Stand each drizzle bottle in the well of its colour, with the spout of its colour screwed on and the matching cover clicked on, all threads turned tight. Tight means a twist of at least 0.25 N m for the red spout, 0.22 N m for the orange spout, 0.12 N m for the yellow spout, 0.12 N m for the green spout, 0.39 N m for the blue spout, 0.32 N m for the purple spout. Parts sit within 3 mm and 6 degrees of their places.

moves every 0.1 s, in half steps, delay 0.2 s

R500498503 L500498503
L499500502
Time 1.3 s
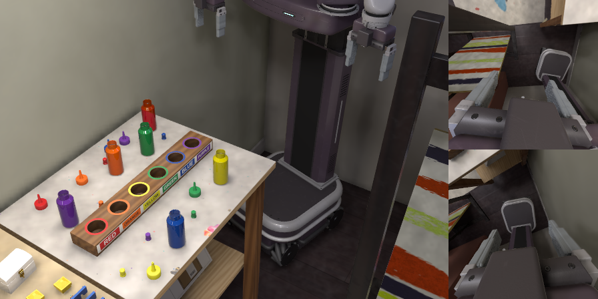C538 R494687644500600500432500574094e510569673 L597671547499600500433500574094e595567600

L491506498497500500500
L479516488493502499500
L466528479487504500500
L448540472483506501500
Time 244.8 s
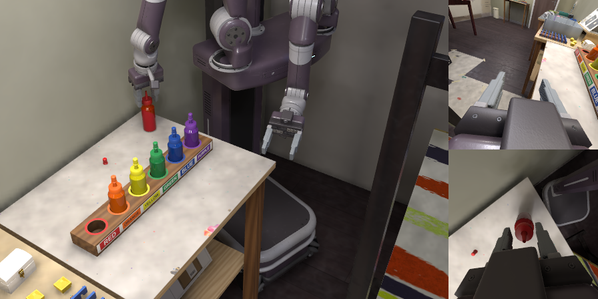C538 R444724595490598515579499562046e477604593 L543728533469527409405499531069e562643591

R503498500490430487500
R504498501493420486500
R504498501496410489500
R503498500498404493500
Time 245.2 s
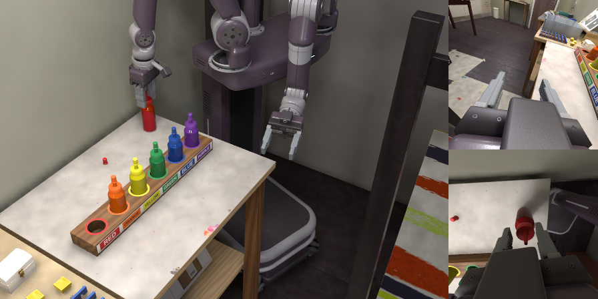C538 R444724594498600501527499596046e466600596 L542728533469527409405499531069e562643591

R500498500498402499500
R502498501500402500500
R502498501500402500500
R502498501500402500500
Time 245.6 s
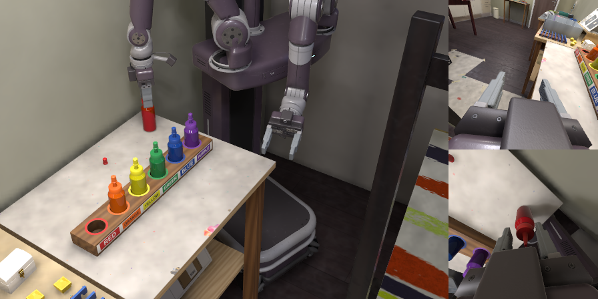C538 R444724594500600500464500593046e465600597 L542728533470527409405499531069e562643591

R502498501500402500500
R502498501500404500500
R502498501500402500500
R502498501500404500500
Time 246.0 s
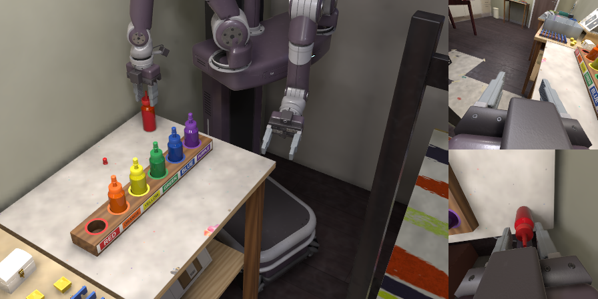C538 R444724594500600500410500543046e466600597 L542728533470527409405499531069e562643591

R500498500500414500500
R500498500500434500500
R503500500500458500500
R503500500500482500500
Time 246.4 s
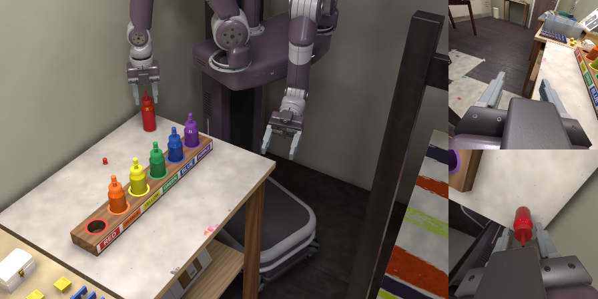C538 R444723594501600500404501472046e466600597 L542728533470527409405499531069e562643591

R502498501500496500460
R502498501499500502460
R502498501499502502460
R502498501500502500490
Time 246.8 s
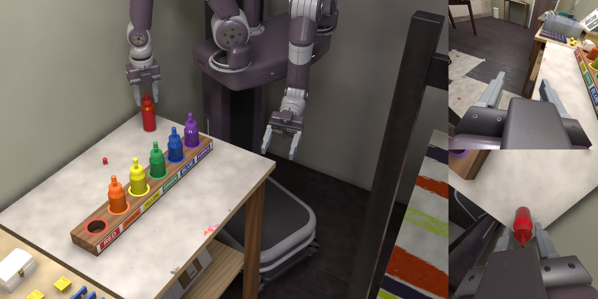C538 R444724594500600500407501464032e465600597 L542728533470527409405499531069e562643591

R502498501500500500490
R502498501500500500490
hold
hold
hold
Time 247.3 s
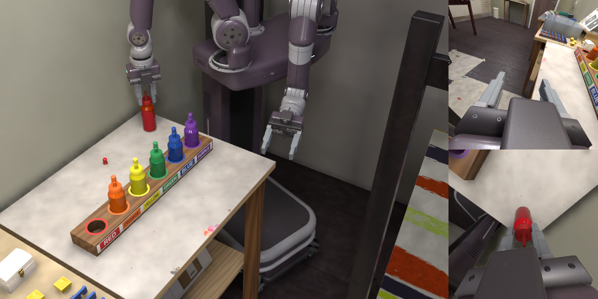C538 R444724594500600500406500465032e466600597 L542728533470527409405499531069e562643591

hold
R502500501500544500500
R500500500500590500500
R499500502500604500500
R499502502500604500500
R499502502500604500500
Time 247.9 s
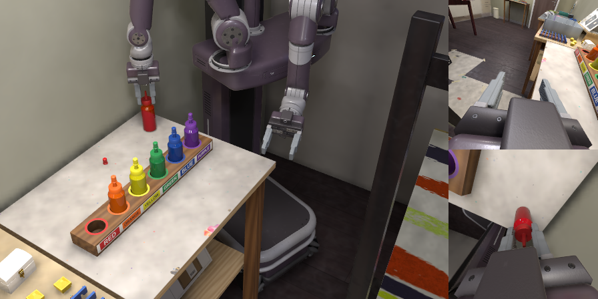C538 R444724594500600500400500508032e465600597 L542728533470527409405499531069e562643591

R500502503500604500500
R502504504500606500500
R502504504501606498500
R502504504501606498500
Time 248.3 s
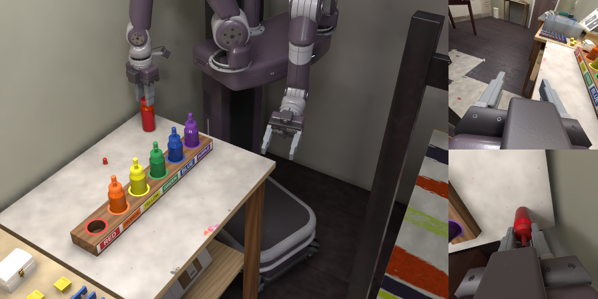C538 R443724594500600500429500570032e465600597 L542728533470527409405499531069e562643591

R503504503500606500500
R505504504499604502500
R505504504499604502500
R505504504500606500500
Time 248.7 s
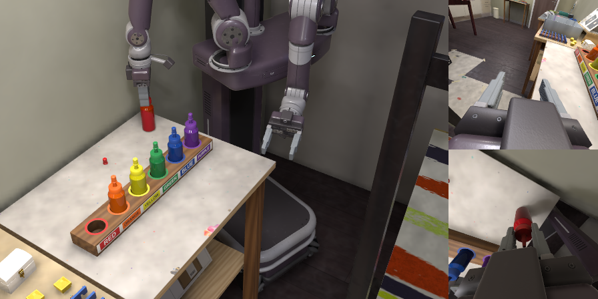C538 R443724595500600501502499600032e465601597 L542728533470527409405499531069e562643591

R504504501500606500500
R504504501500606500500
R504504501499606502500
R504504501499606502500
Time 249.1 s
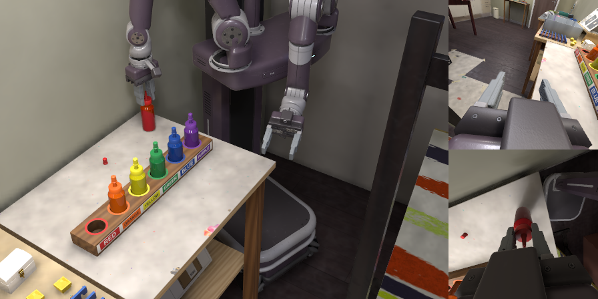C538 R443724595500600501574499568032e466601598 L542728533470527409405499531069e562643591

R506504500500604500500e488502498 Le502500501
R506504500500606500500
R504504498502606501500
R504504498502606501500
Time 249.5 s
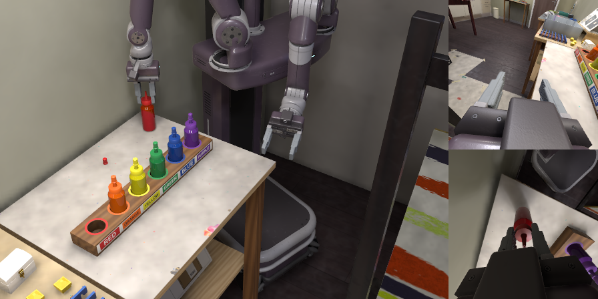C538 R444724596501600500600499494032e465601598 L542728533469527409405499531069e562643591

R504504498502596501500
R503504500500560500500
R502504501500520500500
hold
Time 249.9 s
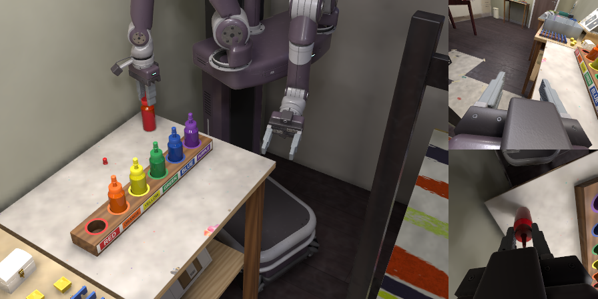C538 R444724595500600500566500425032e465601598 L542728533470527409405499531069e562643591

hold
R502494501 L500492500
R502480501 L500486500
R503452500500492500500 L500488500
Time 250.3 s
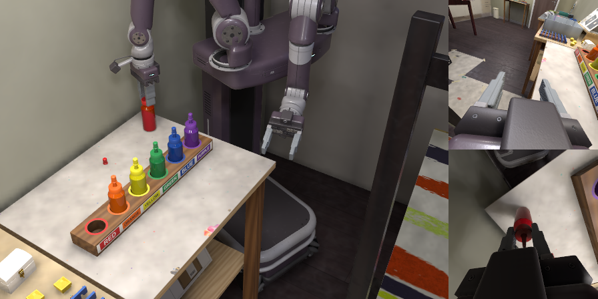C538 R445724595501600500558499419032e466600598 L542727533470527409405499531069e562643591

R507426498500482500500
R514406493500454500500
R519398487500426500500
R525408480501410498500
